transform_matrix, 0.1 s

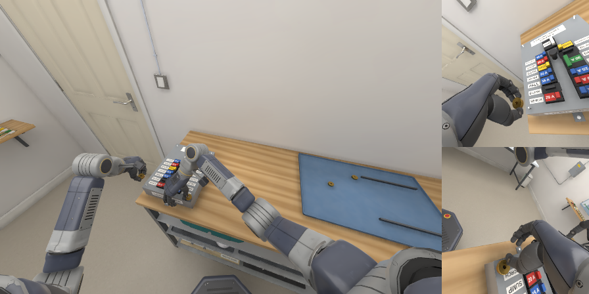R 428 157 85, -1 0 -100, -49 87 0, 27, tips 19 30 123, 24 71 125, 6 71 125, -10 40 66, -21 39 60. L 515 325 143, 0 0 -100, -100 1 0, 17, tips 14 -31 124, 24 -63 125, 6 -63 125, -10 -43 56, -22 -42 51. Base. Head -3 43. Camera 115 -2 672, 73 -4 -68, -5 -100 0
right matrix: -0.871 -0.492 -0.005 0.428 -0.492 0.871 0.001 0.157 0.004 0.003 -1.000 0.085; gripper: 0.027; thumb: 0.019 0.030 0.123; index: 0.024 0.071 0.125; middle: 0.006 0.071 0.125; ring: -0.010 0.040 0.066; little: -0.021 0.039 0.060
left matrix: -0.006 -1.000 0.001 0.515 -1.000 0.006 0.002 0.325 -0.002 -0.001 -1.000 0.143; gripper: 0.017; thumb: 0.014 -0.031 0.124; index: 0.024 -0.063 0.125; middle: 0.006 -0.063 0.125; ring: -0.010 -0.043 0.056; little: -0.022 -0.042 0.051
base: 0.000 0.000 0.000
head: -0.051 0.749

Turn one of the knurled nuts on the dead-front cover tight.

right matrix: -0.870 -0.493 -0.004 0.439 -0.493 0.870 0.002 0.147 0.003 0.004 -1.000 0.084; gripper: 0.033; thumb: 0.010 0.023 0.124; index: 0.024 0.072 0.125; middle: 0.006 0.072 0.125
left matrix: -0.006 -1.000 -0.001 0.516 -1.000 0.006 0.002 0.325 -0.002 0.001 -1.000 0.143; gripper: 0.002; thumb: 0.015 -0.042 0.121; index: 0.023 -0.056 0.123; middle: 0.006 -0.058 0.123; ring: -0.010 -0.042 0.056
